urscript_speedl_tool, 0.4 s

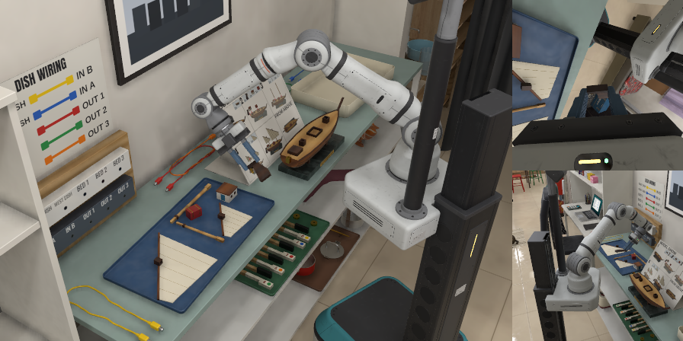R -17 1036 1483, 62 69 -37, 77 -63 12, 35. Base. Camera 1224, 0 58 81, 100 0 0

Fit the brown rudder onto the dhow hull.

speedl(in_tool([-0.022, 0.071, -0.030, 0.02, 0.01, 0.74]), a=5)
rq_move(199)
set_base([0.000, 0.000, 0.000])
